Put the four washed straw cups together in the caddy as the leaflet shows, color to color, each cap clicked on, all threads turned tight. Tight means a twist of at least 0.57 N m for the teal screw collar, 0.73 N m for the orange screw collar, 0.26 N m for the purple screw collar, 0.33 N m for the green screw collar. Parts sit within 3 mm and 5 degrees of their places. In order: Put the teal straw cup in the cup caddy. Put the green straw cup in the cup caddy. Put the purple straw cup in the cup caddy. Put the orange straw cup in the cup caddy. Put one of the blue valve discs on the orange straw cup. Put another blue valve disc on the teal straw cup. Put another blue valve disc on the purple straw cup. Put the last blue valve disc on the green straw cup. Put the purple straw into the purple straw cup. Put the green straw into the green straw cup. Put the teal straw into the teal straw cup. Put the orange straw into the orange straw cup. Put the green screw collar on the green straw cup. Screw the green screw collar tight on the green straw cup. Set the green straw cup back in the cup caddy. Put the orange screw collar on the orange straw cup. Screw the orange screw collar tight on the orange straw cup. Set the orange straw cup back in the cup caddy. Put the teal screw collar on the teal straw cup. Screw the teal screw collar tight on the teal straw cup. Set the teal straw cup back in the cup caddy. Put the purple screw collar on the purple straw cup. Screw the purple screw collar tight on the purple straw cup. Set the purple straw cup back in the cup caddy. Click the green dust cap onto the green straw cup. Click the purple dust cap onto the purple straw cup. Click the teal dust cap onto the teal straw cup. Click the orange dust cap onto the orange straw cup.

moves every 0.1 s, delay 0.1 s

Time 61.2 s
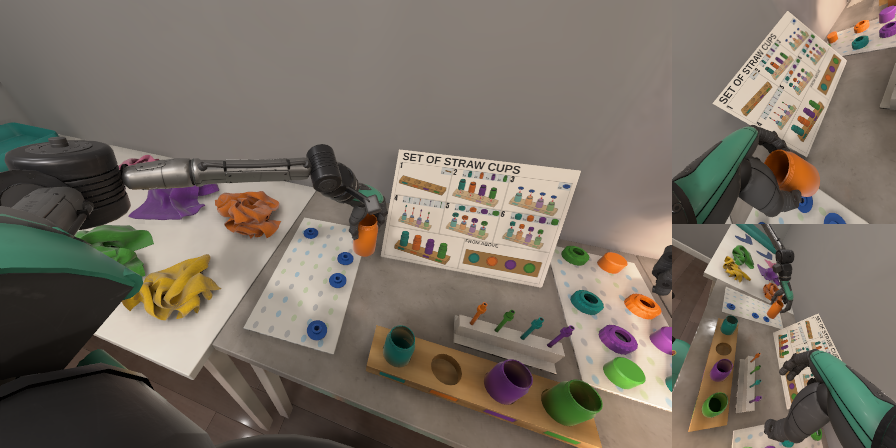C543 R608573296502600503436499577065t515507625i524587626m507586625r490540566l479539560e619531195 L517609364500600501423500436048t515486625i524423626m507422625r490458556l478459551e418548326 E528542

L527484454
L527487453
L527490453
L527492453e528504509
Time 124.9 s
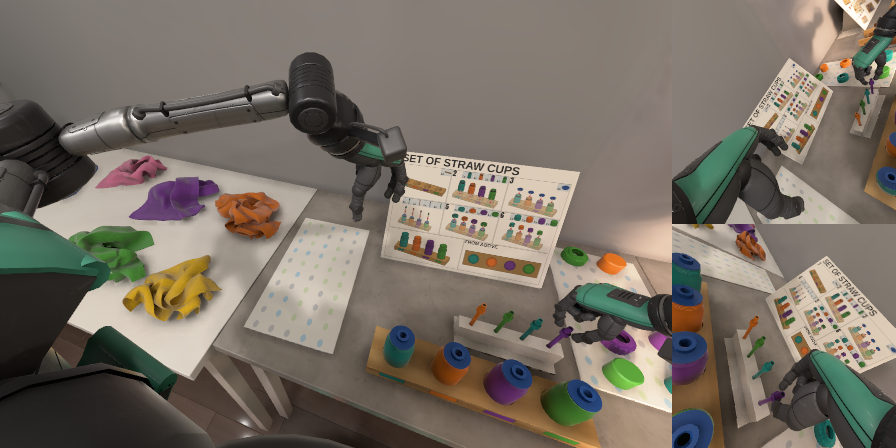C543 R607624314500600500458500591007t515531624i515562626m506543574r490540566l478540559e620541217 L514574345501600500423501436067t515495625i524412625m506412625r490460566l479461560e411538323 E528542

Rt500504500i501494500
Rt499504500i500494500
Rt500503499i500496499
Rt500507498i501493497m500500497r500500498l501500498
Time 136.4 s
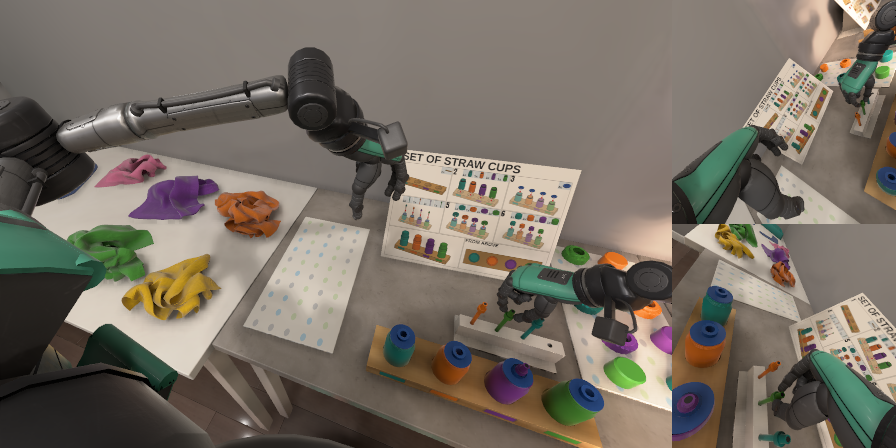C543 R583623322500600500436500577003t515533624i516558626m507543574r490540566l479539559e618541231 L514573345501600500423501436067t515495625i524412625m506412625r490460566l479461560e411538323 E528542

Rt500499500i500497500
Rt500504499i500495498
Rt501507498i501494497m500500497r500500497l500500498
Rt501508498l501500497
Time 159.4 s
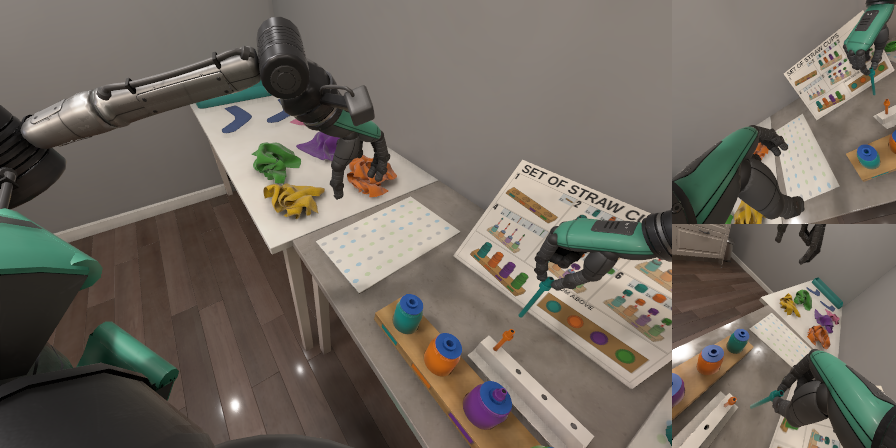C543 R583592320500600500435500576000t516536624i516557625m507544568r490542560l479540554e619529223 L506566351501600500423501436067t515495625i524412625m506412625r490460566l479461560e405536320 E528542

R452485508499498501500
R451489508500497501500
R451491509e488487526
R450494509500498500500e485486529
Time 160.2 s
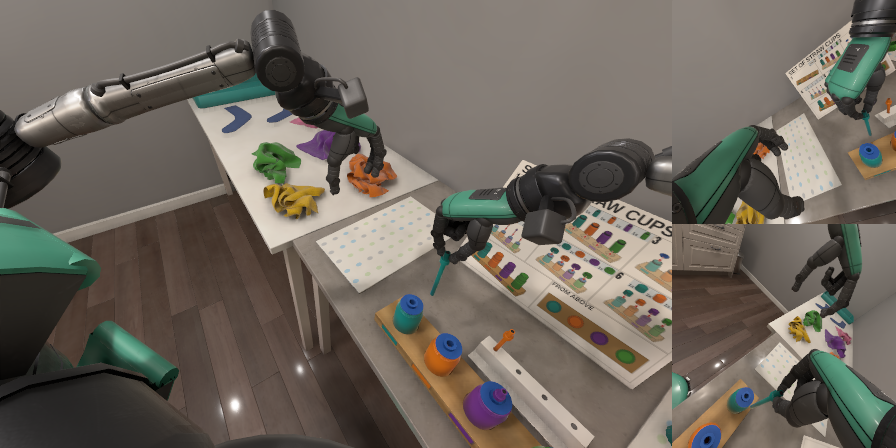C543 R540586328499600499429500571000t516536624i516557625m507544568r490542560l479540554e608518248 L505565352501600500423501436067t515495625i524412625m506412625r490460566l479461560e405536319 E528542

R487509502
R496506500
R499502500
hold
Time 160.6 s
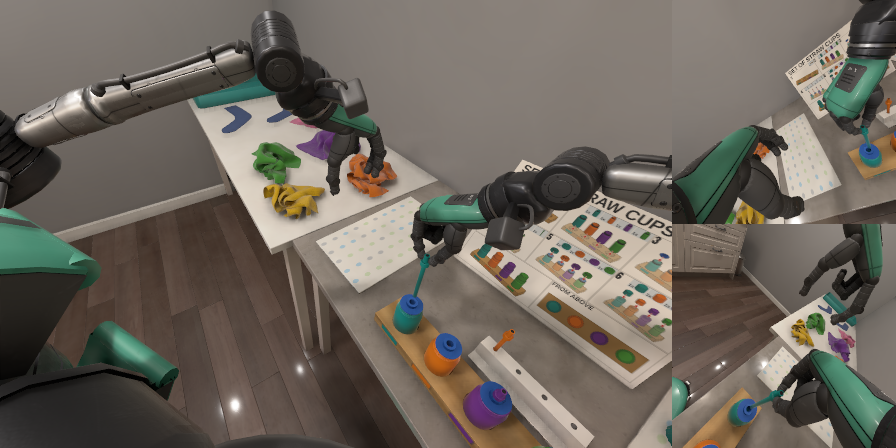C543 R536589329498600499429500571000t516536624i516557625m507544568r490542560l479540554e606518250 L505565352501600500423501436067t515495625i524412625m506412625r490460566l479461560e405536319 E528542

L500500500
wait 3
R501506499501500500500
R502513499
R502515500
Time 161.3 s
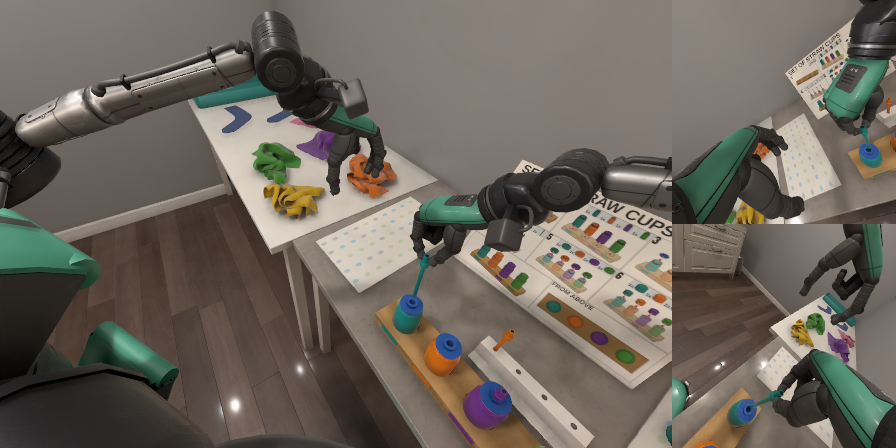C543 R537591328498600500429499571000t516536624i516557625m507544568r490542560l479540554e606519250 L505566352501600500423501436067t515495625i524412625m506412625r490460566l479461560e405536319 E528542

R501513501e498503504
R500510501
R500508500
hold
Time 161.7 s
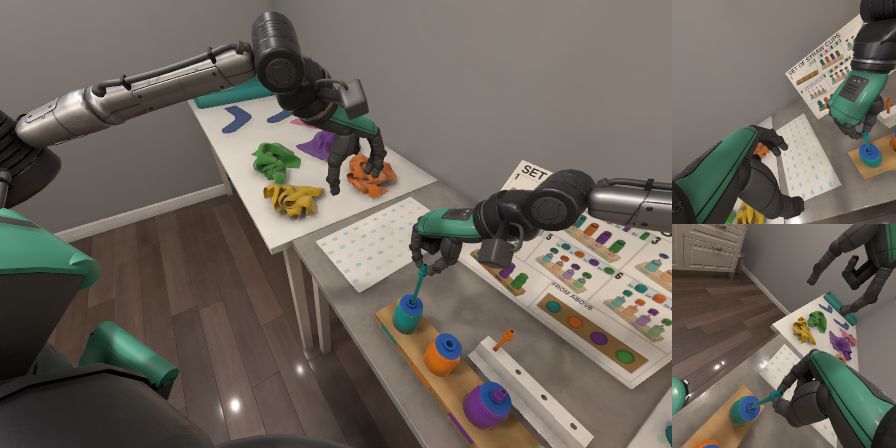C543 R537596329498600500429499571000t516536624i516557625m507544568r490542560l479540554e606521251 L505566352501600500423501436067t515495625i524412625m506412625r490460566l479461560e405536319 E528542

R500501500
hold
hold
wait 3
R500506500
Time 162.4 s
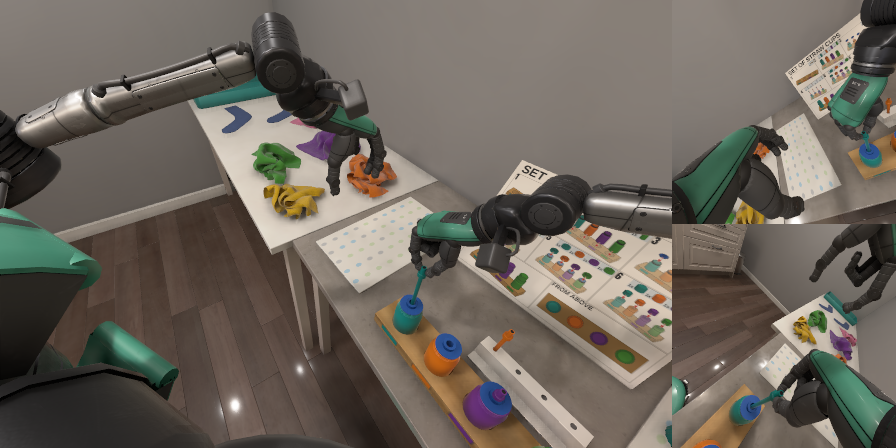C543 R537597329498600500429499571000t516536624i516557625m507544568r490542560l479540554e606521252 L505566352501600500423501436067t515495625i524412625m506412625r490460566l479461560e405536319 E528542

R500513500
R500520499
R500525500
R500529499e496509507
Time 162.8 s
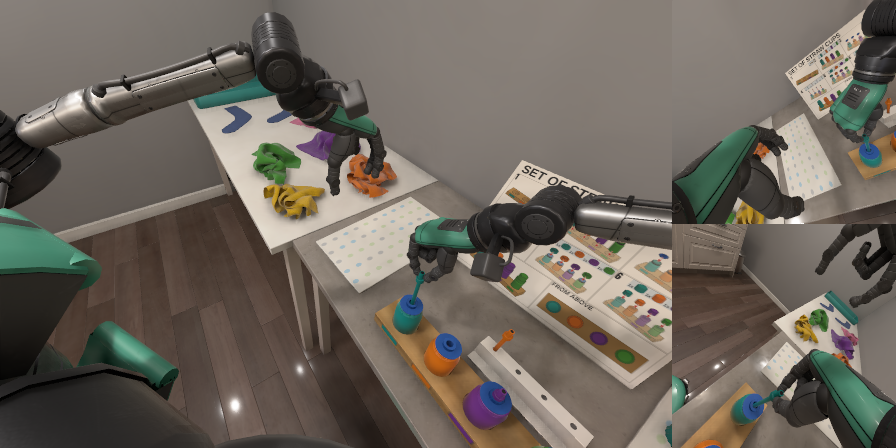C543 R537602329498600500429499571000t516536624i516557625m507544568r490542560l479540554e606524253 L505566352501600500423501436067t515495625i524412625m506412625r490460566l479461560e405536319 E528542

R499528499 Le500500500
R500525500
R500519501501500500500
R500517499
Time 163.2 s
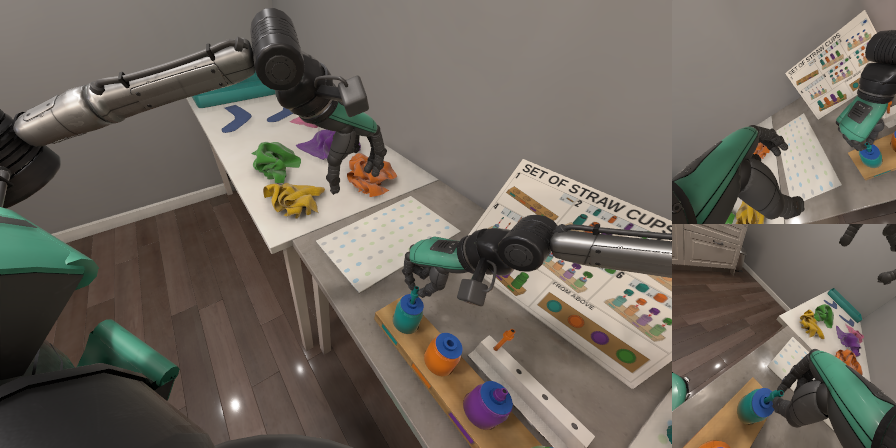C543 R537614329498600500429499571000t516536624i516557625m507544568r490542560l479540554e604527256 L505565352501600500423501436067t515495625i524412625m506412625r490460566l479461560e405535319 E528542

R500510499
R500505499
hold
hold
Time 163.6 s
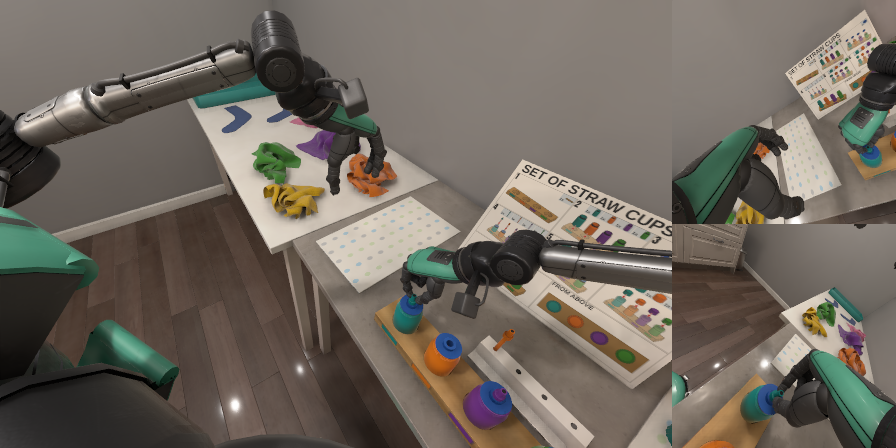C543 R537619329498600500429499571000t516536624i516557625m507544568r490542560l479540554e603530257 L505565352501600500423501436067t515495625i524412625m506412625r490460566l479461560e405535319 E528542

Rt500503499i500498499
Rt500501500i500499500
Rt500499500i500501500
Rt500498500i500501500
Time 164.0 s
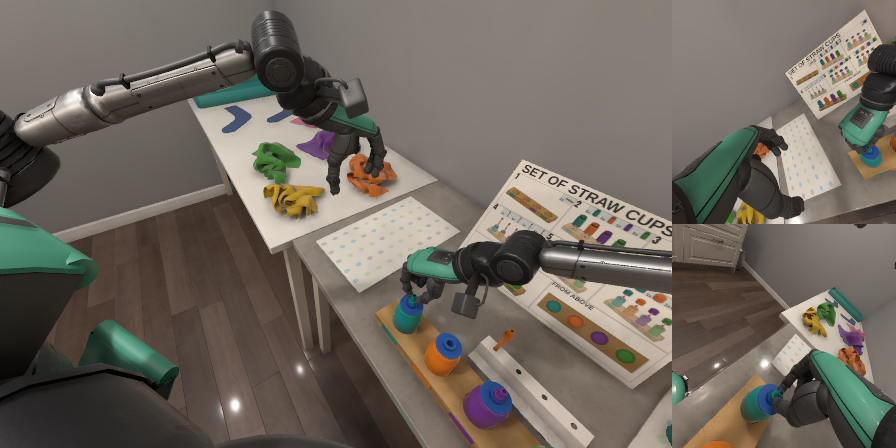C543 R537619329498600500429499571000t516536624i516557625m507544568r490542560l479540554e603530257 L505565352501600500423501436067t515495625i524412625m506412625r490460566l479461560e405535319 E528542

R500500500t500498500i500502500
Rt500497500i499503500
Rt500494500i499506500m500500501r500500501l500500501
Rt500494500i499507500m500499503r500500502l500499502
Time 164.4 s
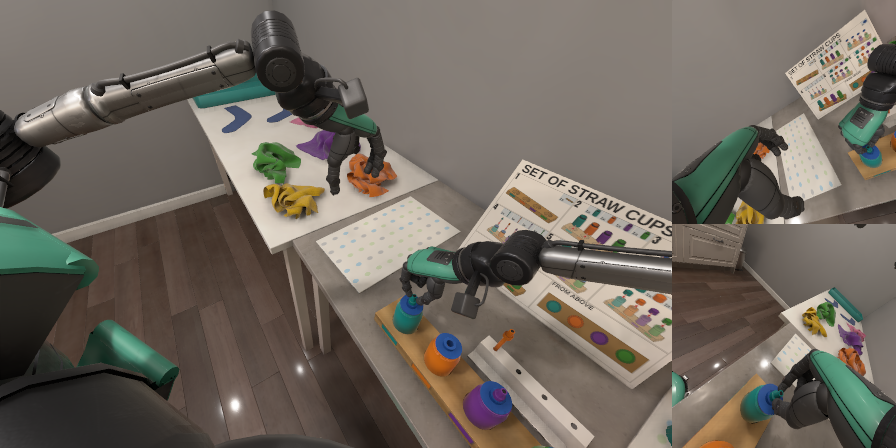C543 R537619329498600500429499571004t515533624i516560625m507544568r490542560l479540554e603530257 L505565352501600500423501436067t515495625i524412625m506412625r490460566l479461560e405535319 E528542

Rm500499504l500499504
Ri500504500r500500502l501499503
Rt500499500m500500502r500500502l500500502
Rm499500502l500500502
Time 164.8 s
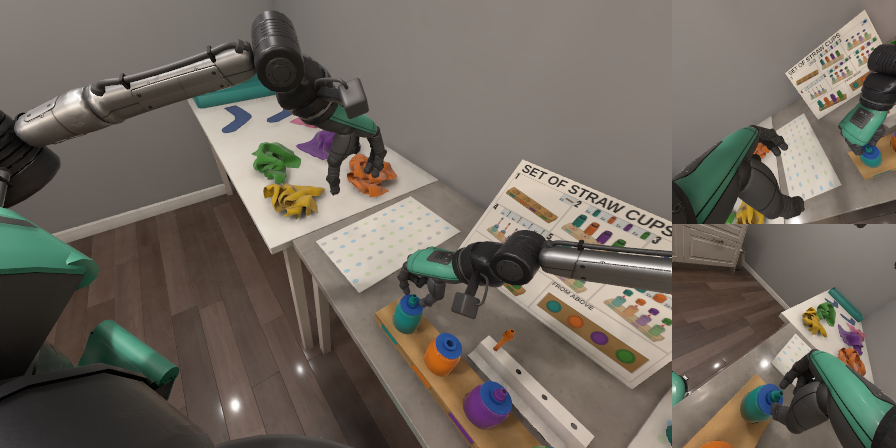C543 R537619329498600500429499571012t515528624i515567625m507543573r490542563l479539558e603530257 L505565352501600500423501436067t515495625i524412625m506412625r490460566l479461560e405535319 E528542

Rr499500502l500500501
hold
Rr500499501
Rr500499501
hold
R500499500r500499501
R500494500
R501487500t500496500i500503500
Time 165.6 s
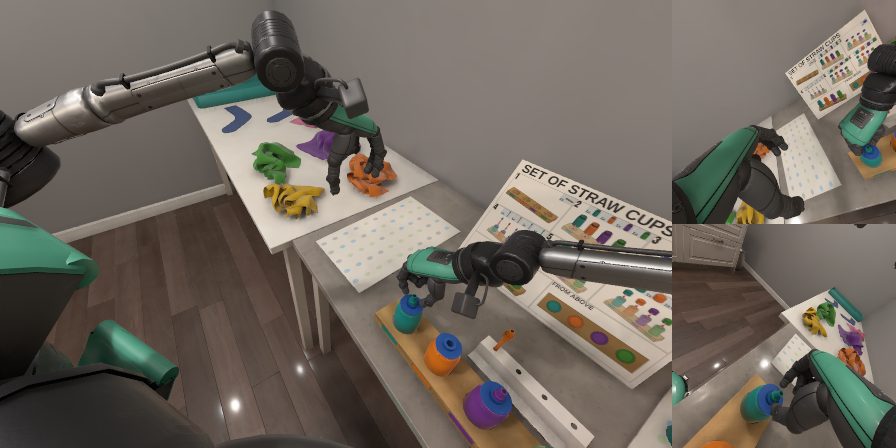C543 R537619329498600500429499571013t515527624i515567625m506543574r490540566l478539559e603530257 L505565352501600500423501436067t515495625i524412625m506412625r490460566l479461560e405535319 E528542

R506481498
R513479495
R527484490
R539493484500500499500e520500469
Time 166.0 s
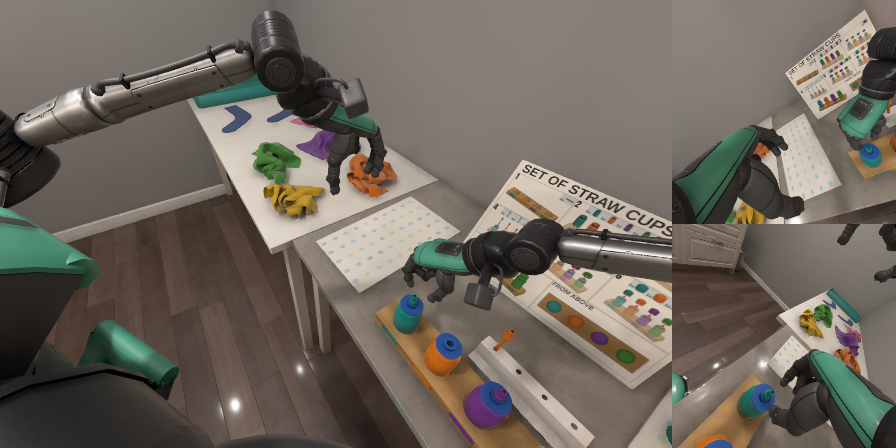C543 R540612328498600500429498571018t515524624i516569625m506543574r490540566l478539559e606528253 L505565352501600500423501436067t515495625i524412625m506412625r490460566l479461560e405535319 E528542

R544499482e520504466
R545502482e518509466
R545505482499500499500e515510467
R543505483e512509469
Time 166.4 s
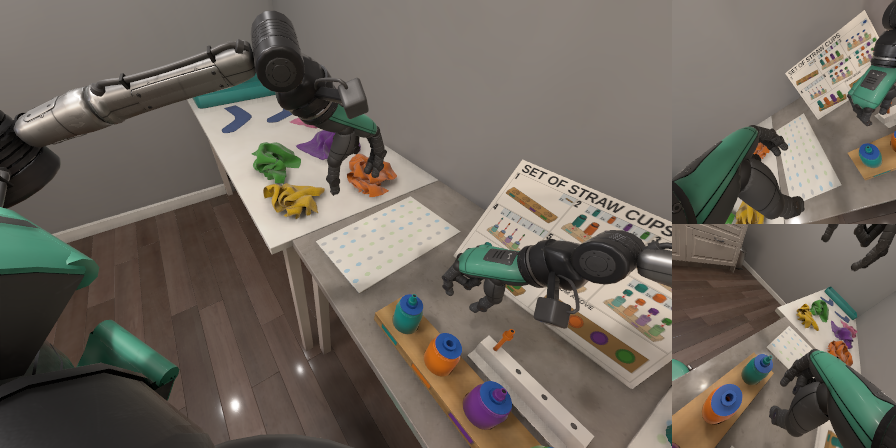C543 R560611320499600501429499571018t515523624i516570625m506543574r490540566l478539559e616530234 L505566352501600500423501436067t515495625i524412625m506412625r490460566l479461560e404535319 E528542

R538505486
R531505488
R523504491
R515502494
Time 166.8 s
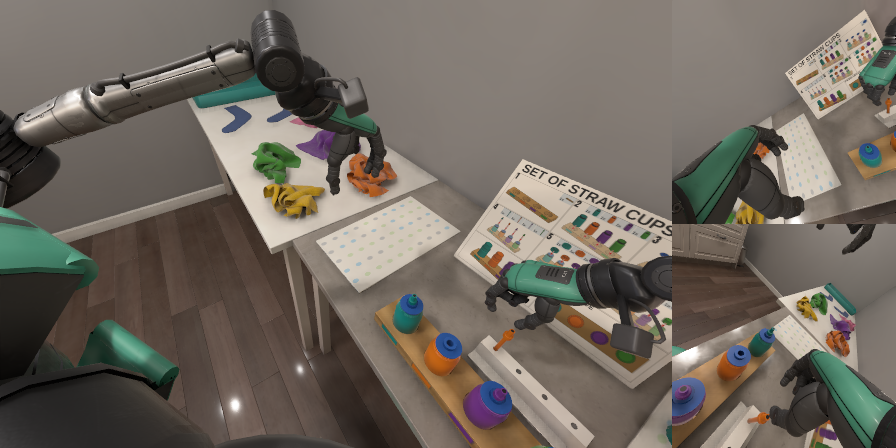C543 R575613314499600500429499571018t515523624i516570625m506543574r490540566l478539559e619534224 L505565352501600500423501436067t515495625i524412625m506412625r490460566l479461560e405535319 E528542

R507501497
hold
R500500500500500499500
R500500500
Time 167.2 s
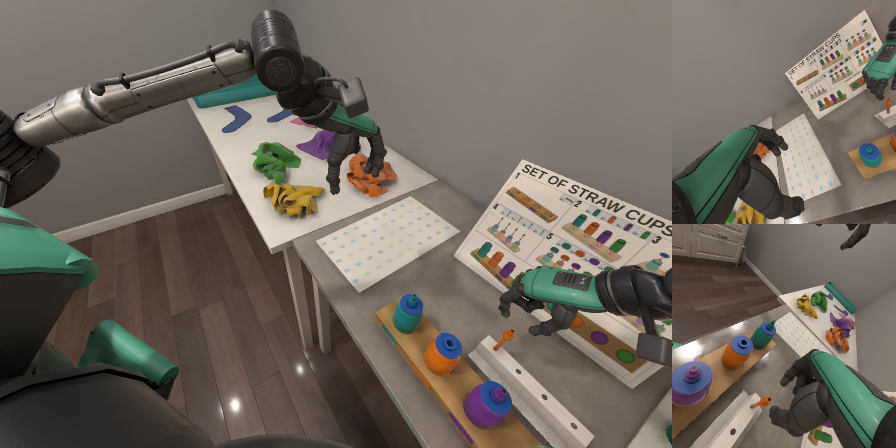C543 R578613312500600500429500571018t515523624i516570625m506543574r490540566l478539559e620534223 L505565352501600500423501436067t515495625i524412625m506412625r490460566l479461560e405535319 E528542

hold
hold
hold
R500505500t500501500i499499500
R499511500t500505499i500496499r500500499
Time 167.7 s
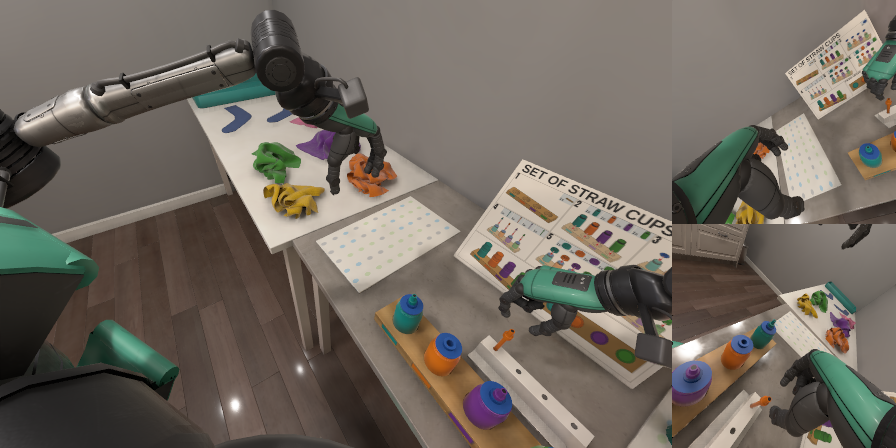C543 R578613312500600500429500571018t515523624i516570625m506543574r490540566l478539559e620534223 L505565352501600500423501436067t515495625i524412625m506412625r490460566l479461560e405535319 E528542

R499516500t500502500i500499500r500501500
R500518499i500499500
R500515499t500504499i500496499m500500499r500500499l501500499e499505504
R500511500t500500501i500499500m500500501r500499500l501500500e499502504
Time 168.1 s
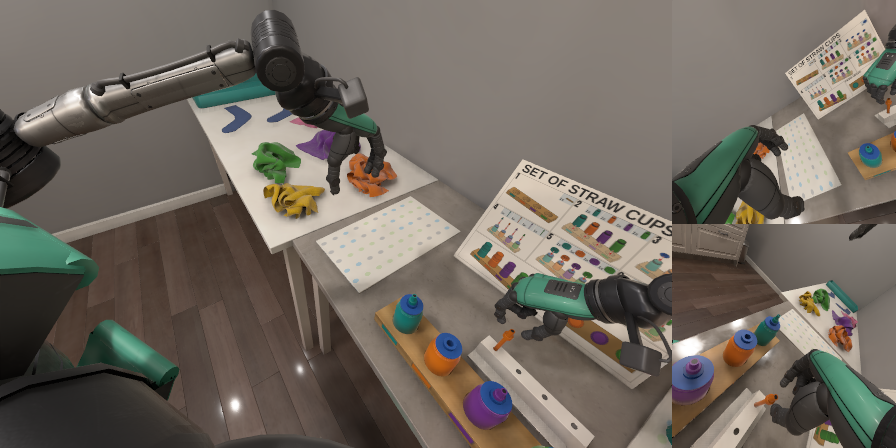C543 R578620312500600500429500571015t515526624i516568625m506543574r490541566l478539559e619537225 L505565352501600500423501436067t515495625i524412625m506412625r490460566l479461560e405535319 E528542

R500506500t500501500i500499500m500501501e499500504
Rt500504499i500496499m500501499r500500499l500500499
Rt500501500i499501500m500501500r500501500l500500501
Rt500504500i500497500m500500499r500501499l500500499
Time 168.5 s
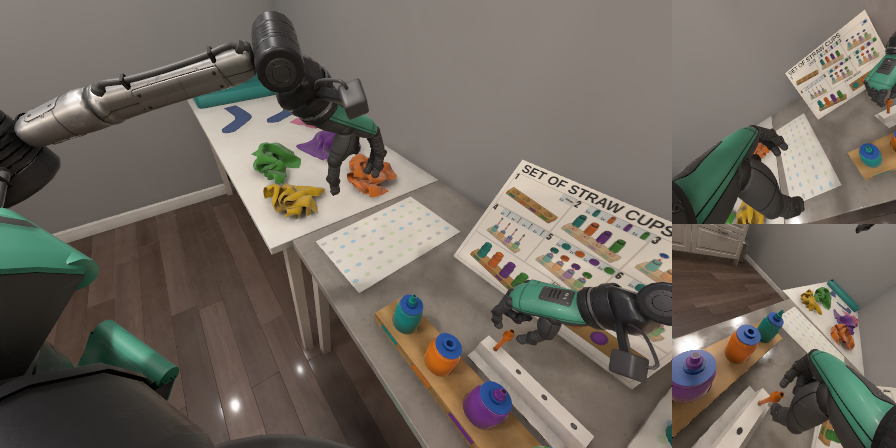C543 R578623312500600500429500571010t515529623i516565624m506544573r490540565l479539559e619537226 L505566352501600500423501436067t515495625i524412625m506412625r490460566l479461560e405536319 E528542

Rt500498501i500502501m500500501r500500501l500500501
Rt500502500i500498500
Rt500497500i500501500
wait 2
Ri499500500
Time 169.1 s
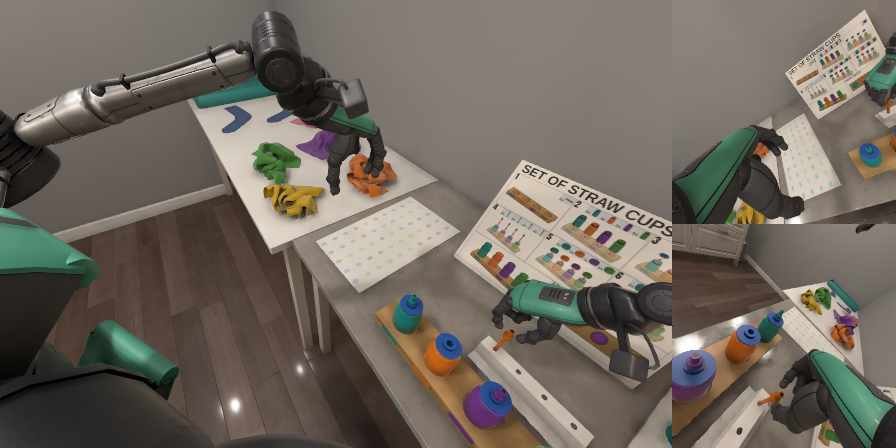C543 R578623312500600500429500571013t515527624i515566625m506544574r490540566l479539560e619537226 L505566352501600500423501436067t515495625i524412625m506412625r490460566l479461560e405536319 E528542

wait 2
R500499499t500502500i500499500
Rt500504500i500496500
hold
Rt500503500i500496500
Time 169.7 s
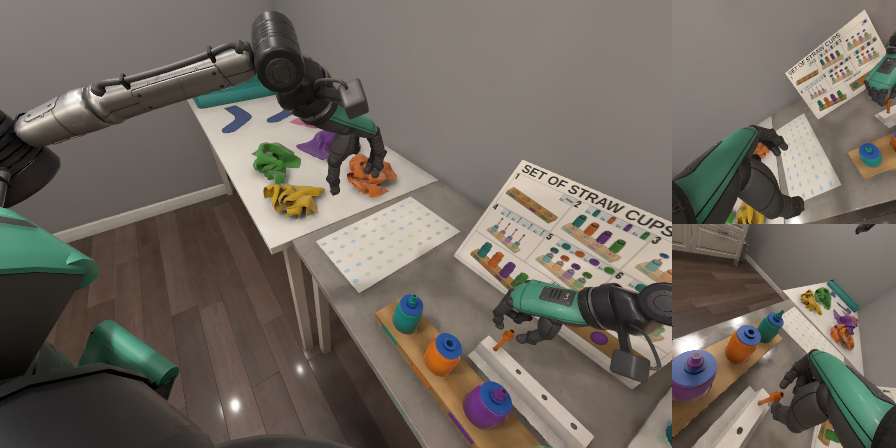C543 R578623312500600500429500571008t515530624i515564625m506544574r490540566l479539560e619537226 L505566352501600500423501436067t515495625i524412625m506412625r490460566l479461560e405536319 E528542

Rt500503500i501496500
Rt500503500i501496500
Rt500503500i501496500
Rt500503500i500496500
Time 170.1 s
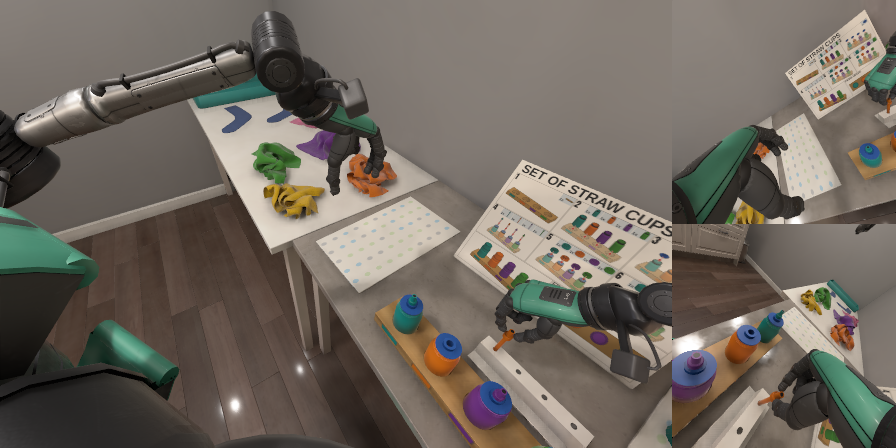C543 R578623312500600500429500571003t515533624i516560625m506544574r490540566l479539560e619537226 L505566352501600500423501436067t515495625i524412625m506412625r490460566l479461560e405536319 E528542

Rt500503500i500496500
Rt500503500i500496500
Rt500502499i500498499
Rt500506498i501494497m500500498r500500498l500500498
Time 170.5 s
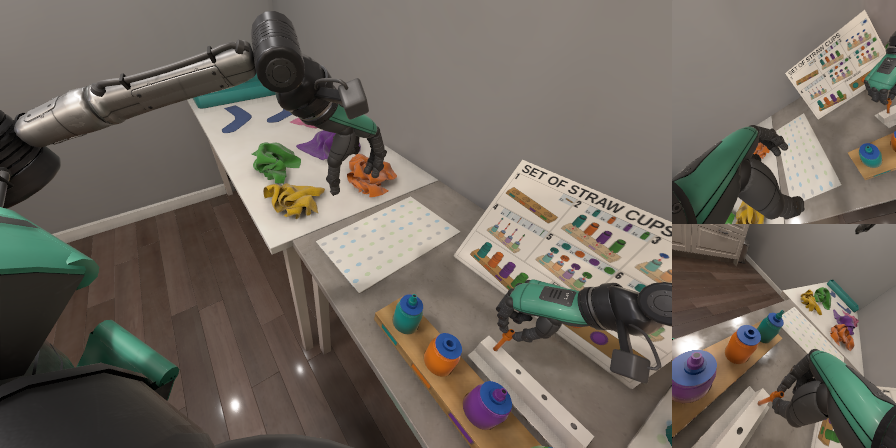C543 R578623312500600500429500571000t515535624i516557626m506544574r490540566l479539560e619537226 L505566352501600500423501436067t515495625i524412625m506412625r490460566l479461560e405536319 E528542

Rt500508497i501493497m500500497r500500497l501500497
Ri501493498
Rt501507498m500500497r500500497l501501497
Rm500500497r500500497
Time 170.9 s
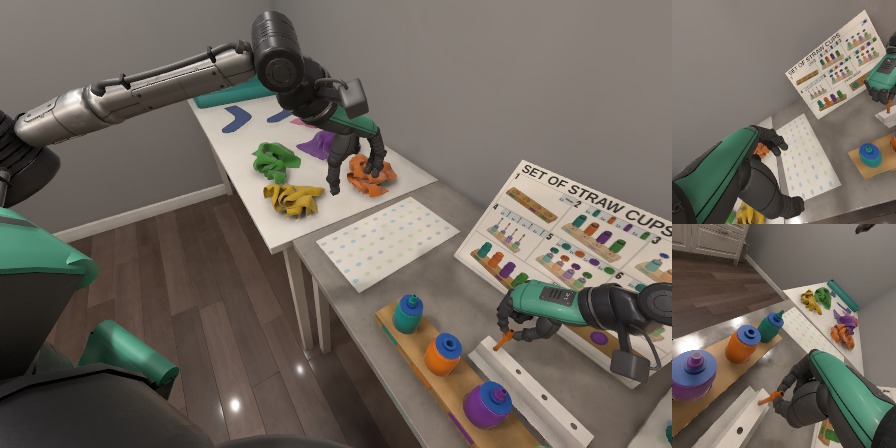C543 R578623312500600500429500571000t515536624i516556625m506544571r490540563l479539557e619537226 L505566352501600500423501436067t515495625i524412625m506412625r490460566l479461560e405536319 E528542

Rm500500497l500500498
R500499500m500500497r500500497l500500498
R500494500
R500486500m500500497r500501497l500501498
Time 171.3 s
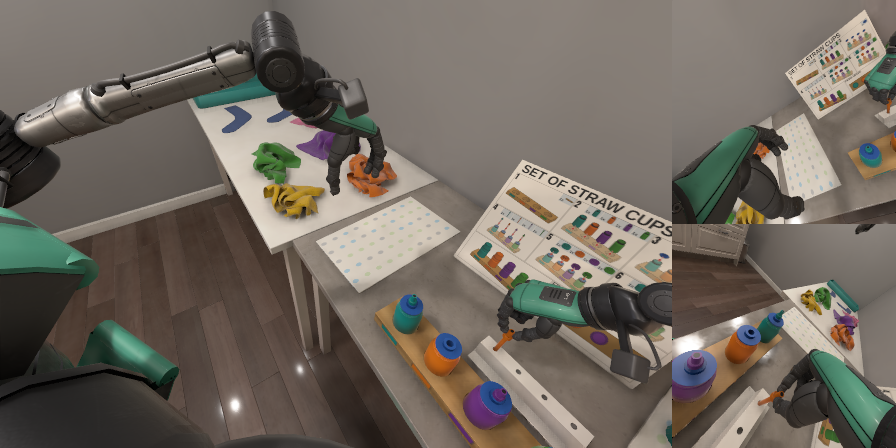C543 R578622312500600500429500571000t515536624i516556625m506544567r490540559l479540554e619537225 L505566352501600500423501436067t515495625i524412625m506412625r490460566l479461560e405536319 E528542

R500476500
R499469500m500500497l500501498
R494464499m500500497r499501499
R489461498e500483494 Le500499500
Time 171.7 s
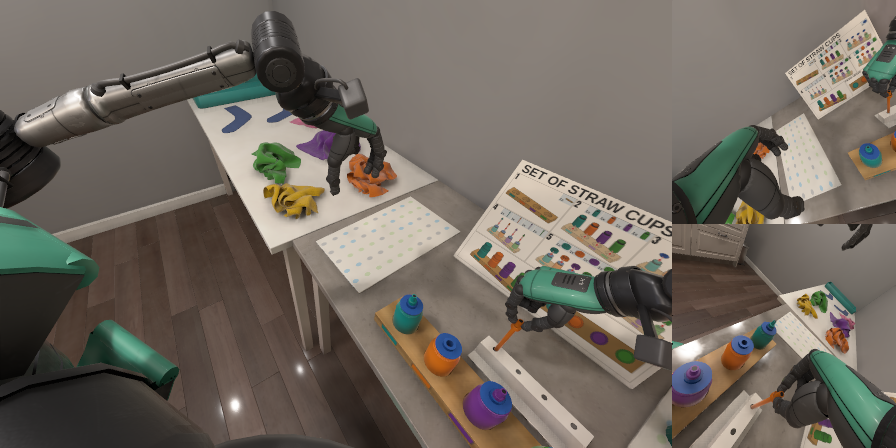C543 R578611312500600500429500571000t515536624i516556625m506544565r490541557l478541552e620534223 L505566352501600500423501436067t515495625i524412625m506412625r490460566l479461560e405536319 E528542

R479461497e499480497
R469463496m500501499r500501499l500501499
R462469495
R459473495499500501500
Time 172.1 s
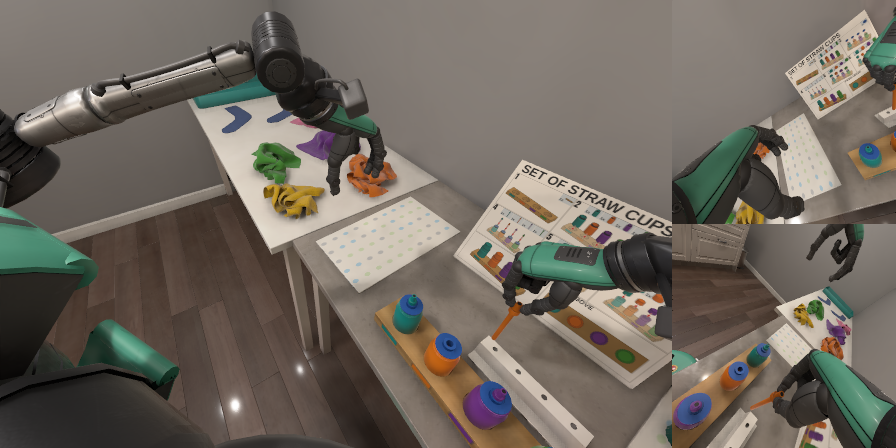C543 R565594310501600500429500571000t515536624i516556625m506545562r490542556l478542551e619525222 L505566352501600500423501436067t515495625i524412625m506412625r490460566l479461560e405535319 E528542

R462480495
R467486496
R476495497e495490511
R485502497
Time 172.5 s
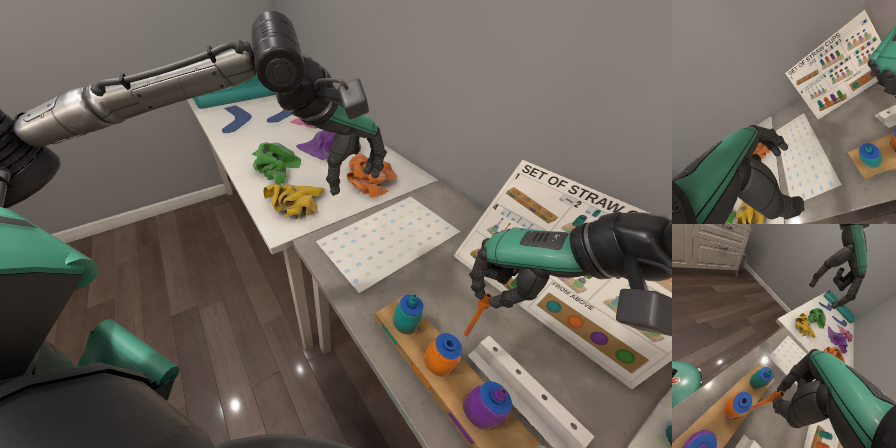C543 R551588308500600499429500571000t515536624i516556625m506545562r490542556l478542551e617520227 L505565352501600500423501436067t515495625i524412625m506412625r490460566l479461560e405535319 E528542

R493502498
R498500500
R500500500
hold
hold
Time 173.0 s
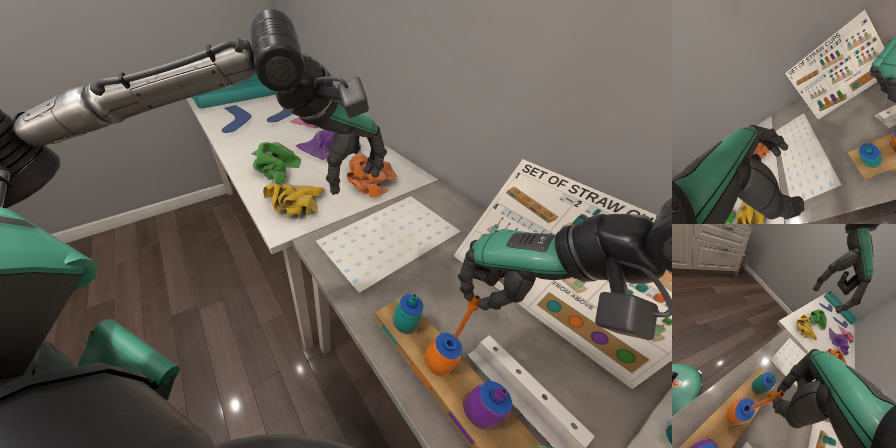C543 R549588308500600499429500571000t515536624i516556625m506545562r490542556l478542551e617519228 L505565352501600500423501436067t515495625i524412625m506412625r490460566l479461560e405535319 E528542

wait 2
R499507499501500500500
R499514498502500501500
R499516498
R500514499
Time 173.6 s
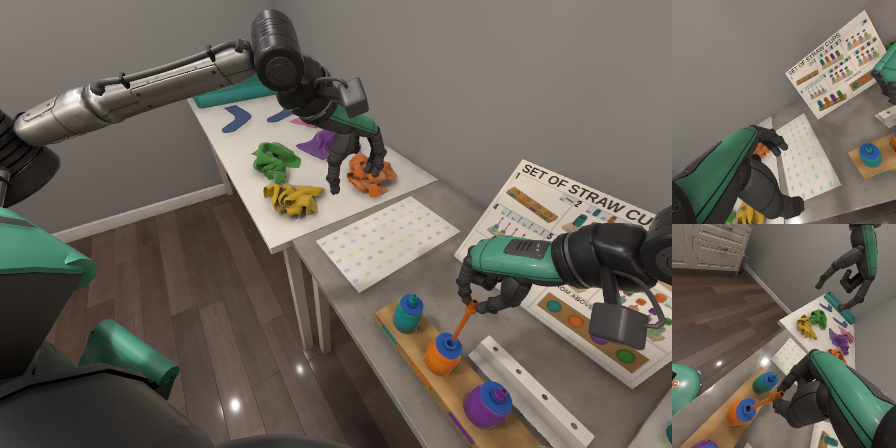C543 R549592308499600501429498571000t515536624i516556625m506545562r490542556l478542551e617521228 L505565352501600500423501436067t515495625i524412625m506412625r490460566l479461560e405535319 E528542

R500512500
R500509501
hold
hold
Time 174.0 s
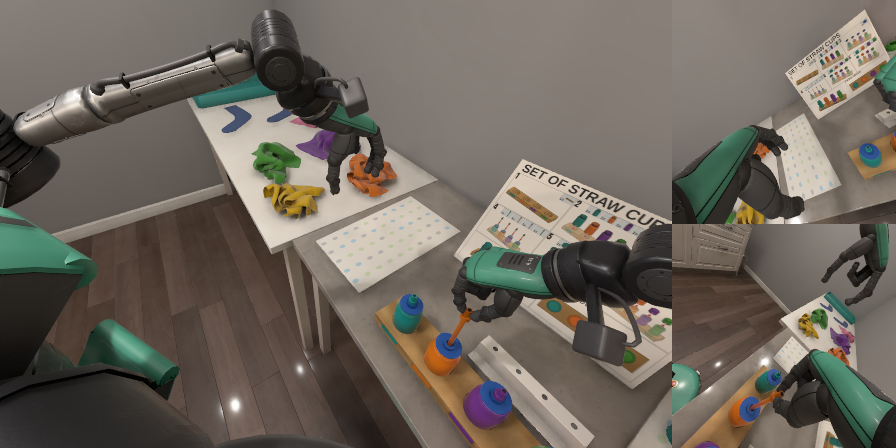C543 R549597308499600501429498571000t515536624i516556625m506545562r490542556l478542551e617523229 L505565352501600500423501436067t515495625i524412625m506412625r490460566l479461560e405535319 E528542

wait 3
R500500500
hold
hold
R500506500
R500513500e498501506
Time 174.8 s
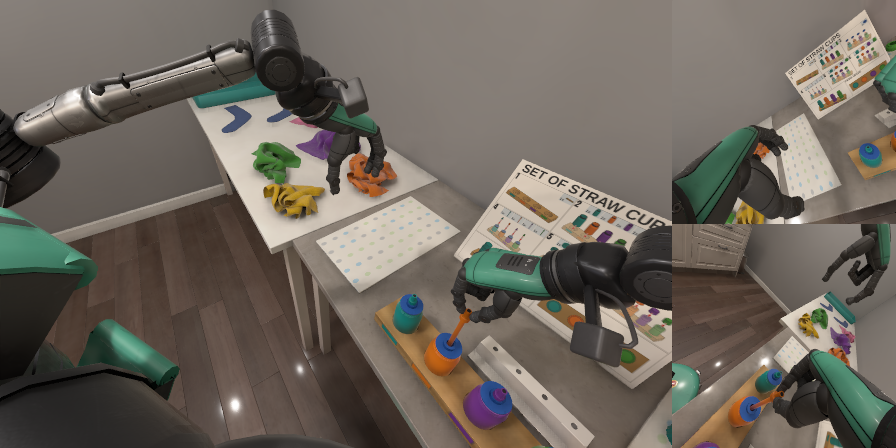C543 R549597308499600501429498571000t515536624i516556625m506545562r490542556l478542551e617523229 L505565352501600500423501436067t515495625i524412625m506412625r490460566l479461560e405535319 E528542

R500520500
R500525500
R500528499
R500528499
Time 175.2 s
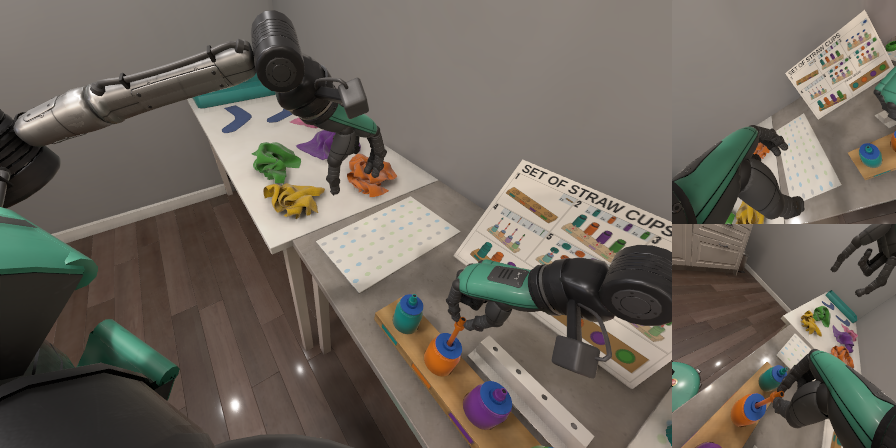C543 R549605308499600501429498571000t515536624i516556625m506545562r490542556l478542551e617525232 L505565352501600500423501436067t515495625i524412625m506412625r490460566l479461560e405535319 E528542

R500526500
R500522499
R500515499
R500510500
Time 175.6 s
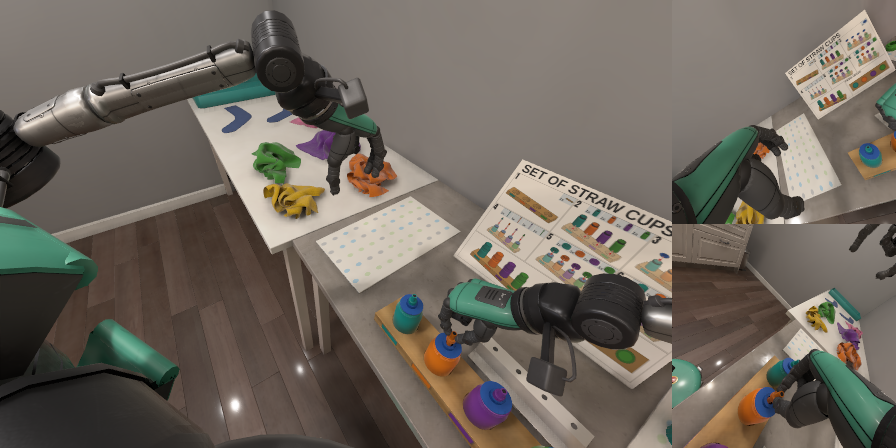C543 R549617308499600501429498571000t515536624i516556625m506545562r490542556l478542551e616530235 L505565352501600500423501436067t515495625i524412625m506412625r490460566l479461560e405535319 E528542

hold
R500501500
hold
hold
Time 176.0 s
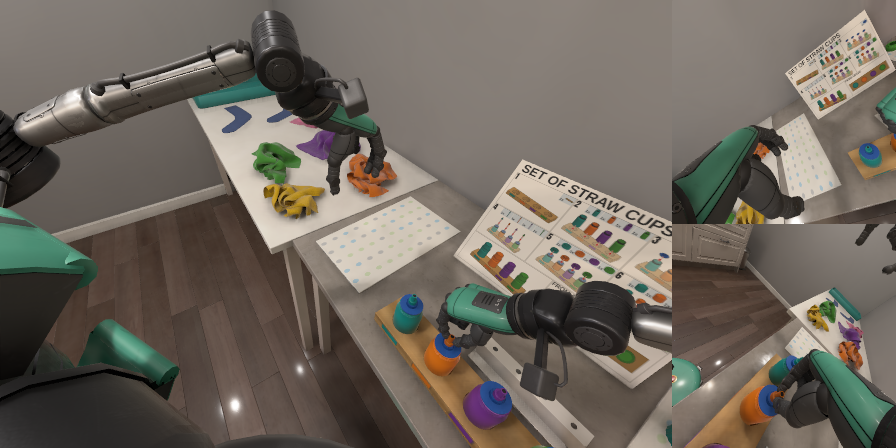C543 R549619308499600501429498571001t515535624i516557625m506545562r490542556l478542551e616532236 L505565352501600500423501436067t515495625i524412625m506412625r490460566l479461560e405535319 E528542

Rt501504499i501497499
Rt500501500i500499500
Rt500499500i500501500
Rt500498500i500502500
Rt500498500i500503500
Rt500497500i499503500
Rt500492500i498510500m500499504r500500503l500498503
Rt500492500i499509500m500500505r500499504
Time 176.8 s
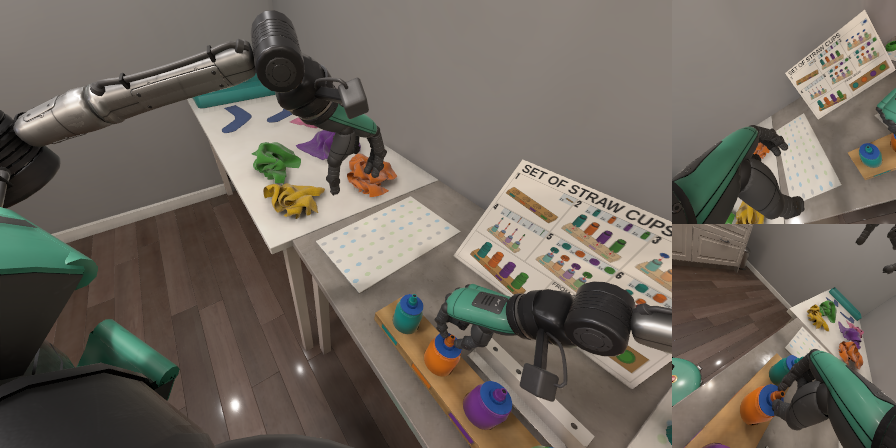C543 R549619308499600501429498571005t515532624i516560625m506545562r490542556l478542551e616532236 L505565352501600500423501436067t515495625i524412625m506412625r490460566l479461560e405535319 E528542

Rt500496500i499506500m500499504r500497505l501498506
Ri500501500m500499506r500499505l501500504
Rm500500504r500500504l501500502
Rm500501504r500501503l500500502
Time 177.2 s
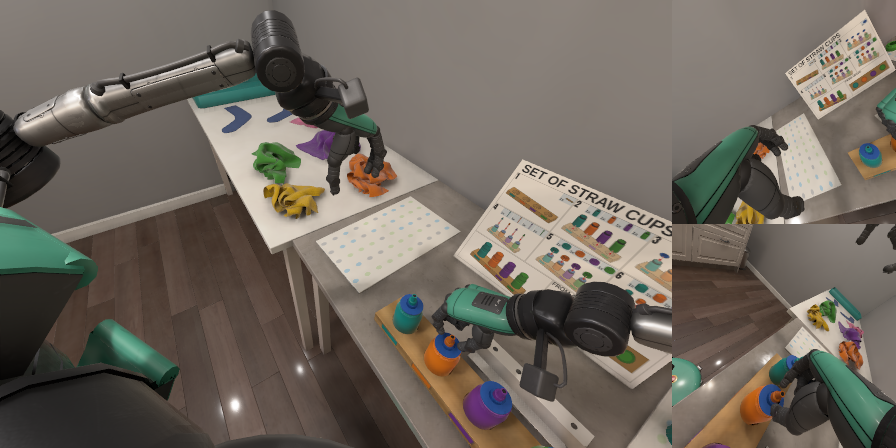C543 R549619308499600501429498571014t515527624i515567625m506544569r490540562l479540556e616532236 L505565352501600500423501436067t515495625i524412625m506412625r490460566l479461560e405535319 E528542

Rm500500502r500500502
Rm500500502r500500502l500500502
Rm500500502
Rm500500502 E493500
Rl501499501 E474500
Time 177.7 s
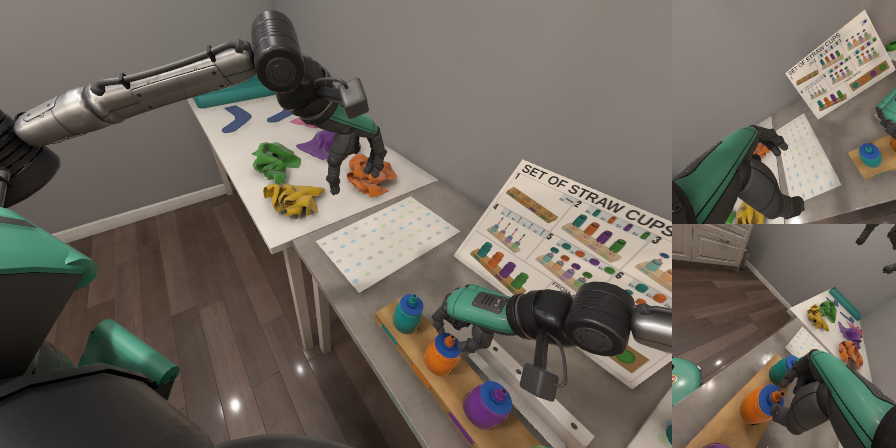C543 R549619308499600501429498571014t515527624i515567625m507544573r490541566l478540559e616532236 L505565352501600500423501436067t515495625i524412625m506412625r490460566l479461560e404535319 E528542

E444500
E411500
E382500
E361500
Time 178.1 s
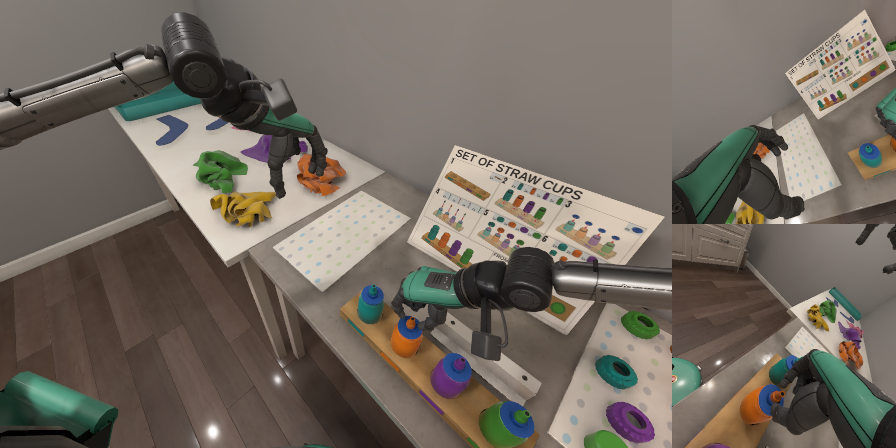C543 R522619320498600501410498544014t515527624i515567625m507544574r490541566l479539559e609532274 L467565348501600501448501415067t515495625i524412625m506412625r490460566l479461560e382535284 E509542

E351500
E352500
E365500
E387500
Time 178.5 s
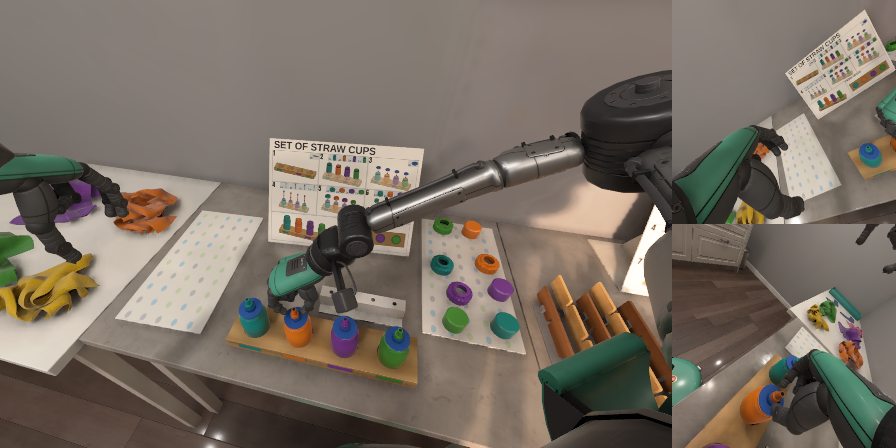C543 R466619318498600500402498482014t515527624i515567625m507544574r490541566l479539559e563532332 L405565307500600501509501400067t515495625i524412625m506412625r490460566l479461560e375535206 E472542

E418500
E452500
hold
hold
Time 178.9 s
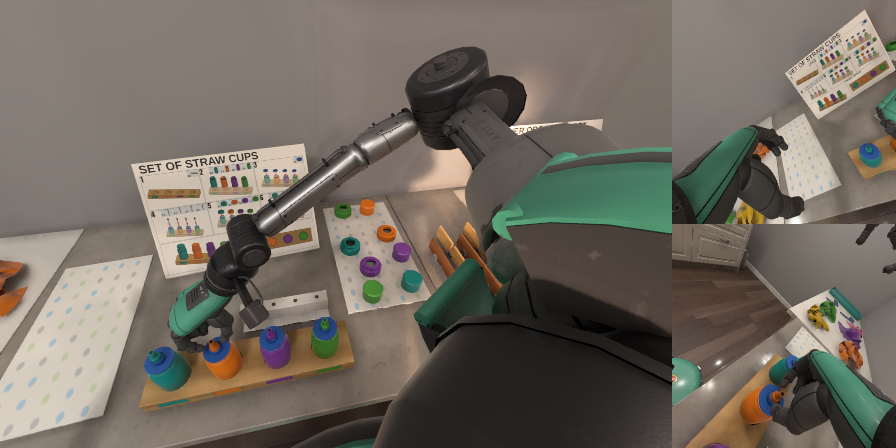C543 R444620306499600499410498456014t515527624i515567625m507544574r490541566l479539559e534532346 L388566279500600501536501407067t515495625i524412625m506412625r490460566l479461560e387535173 E457542

hold
hold
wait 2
R500493500
R500485500
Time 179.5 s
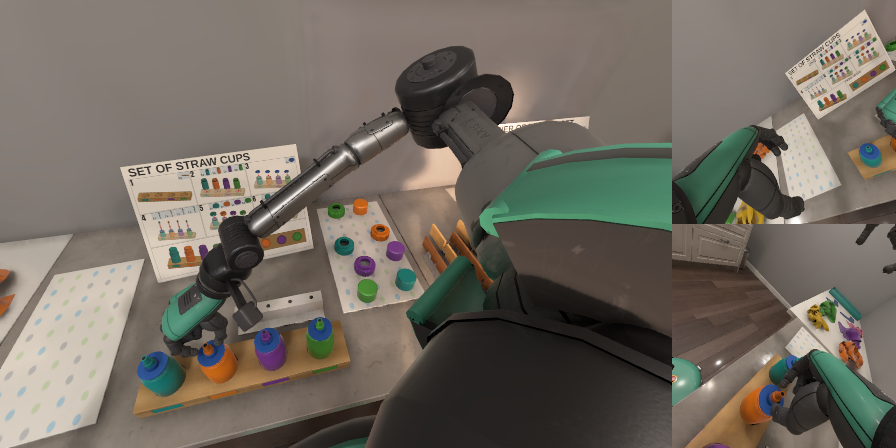C543 R443620305499600499411498455014t515527624i515567625m507544574r490541566l479539559e532532347 L387566277500600501537501407067t515495625i524412625m506412625r490460566l479461560e388535171 E456542

R500477500
R501473500
R500475500
R500482500
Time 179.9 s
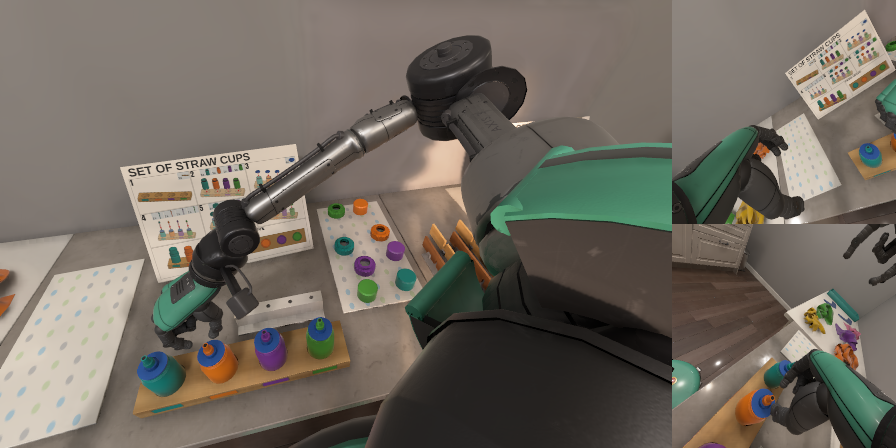C543 R443611305498600499411498455014t515527624i515567625m507544574r490541566l479539559e535528346 L387566277500600501537501407067t515495625i524412625m506412625r490460566l479461560e388535171 E456542

R500491500
hold
hold
R500500500
Rt500496501i500506501m499500504r500499501
